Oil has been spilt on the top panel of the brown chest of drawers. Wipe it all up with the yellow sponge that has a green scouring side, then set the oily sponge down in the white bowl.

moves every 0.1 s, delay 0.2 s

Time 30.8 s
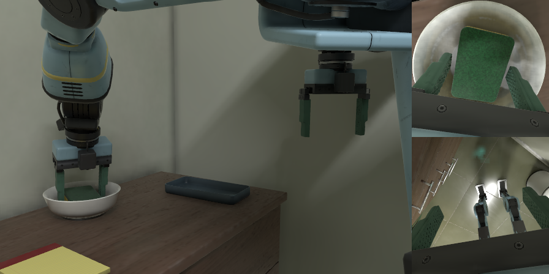C509 R564528444500600499598500521110e641468443 L432562454487597521585500552076e460467381

L510459488
L516463480
L520470475
L521478475
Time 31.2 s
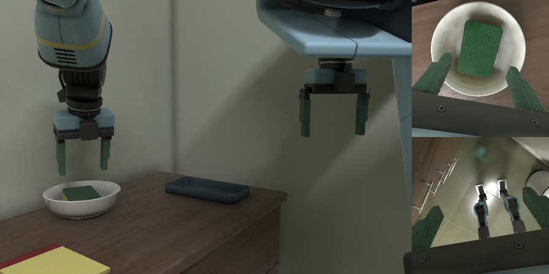C509 R564528444500600499598500521110e641468443 L435545450487597521585500552076e457456374

L517486480
L512491487
L506496493
hold
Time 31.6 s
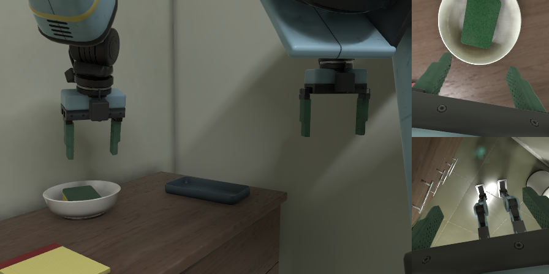C509 R564528444500600499598500521110e641468443 L443536441487597521585500552076e454448362

L500500500
hold
hold
hold
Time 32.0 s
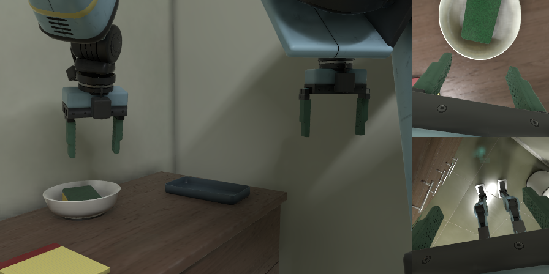C509 R564528444500600499598500521110e641468443 L444536440487597521585500552076e453447360

hold
hold
hold
hold
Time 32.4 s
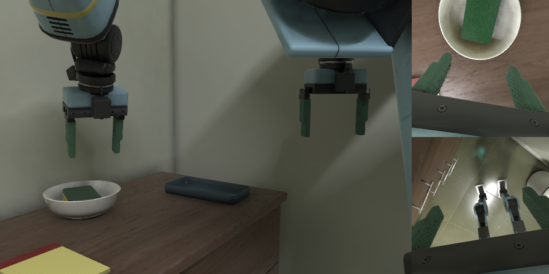C509 R564528444500600499598500521110e641468443 L444536440487597521585500552076e453447360

hold
hold
hold
hold
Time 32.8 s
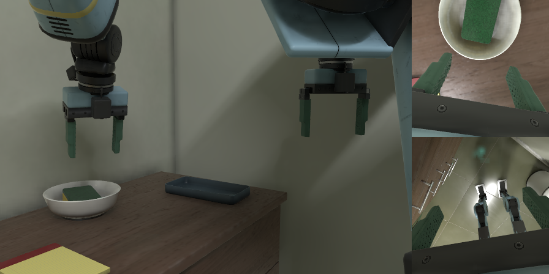C509 R564528444500600499598500521110e641468443 L444536440487597521585500552076e453447360

hold
hold
hold
hold
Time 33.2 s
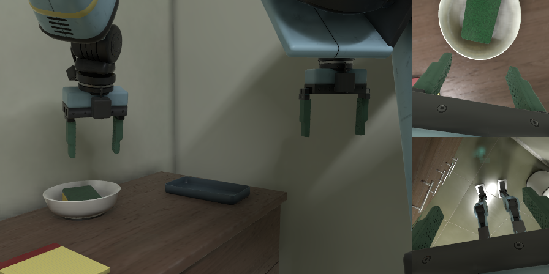C509 R564528444500600499598500521110e641468443 L444536440487597521585500552076e453447360

hold
hold
hold
hold
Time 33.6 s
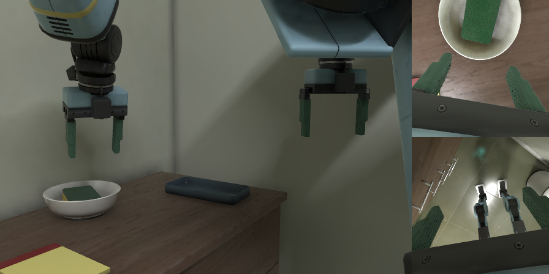C509 R564528444500600499598500521110e641468443 L444536440487597521585500552076e453447360

done
